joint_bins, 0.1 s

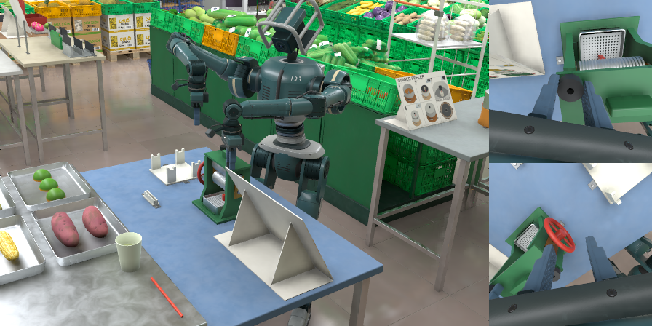R joints 133 46 -124 107 -63 82 108, 426 -223 1162, 0 0 -100, -84 -54 0, 40. L joints 95 4 -94 57 -83 90 5, 558 3 1074, 0 0 -100, -73 -68 0, 31. Torso joints 479. Base. Camera 2138 851 1861, -82 -41 -40, -46 89 3

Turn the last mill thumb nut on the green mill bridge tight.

128 128 128 128 128 128 128 93 127 128 129 128 127 129 86 45 128 128 128 128
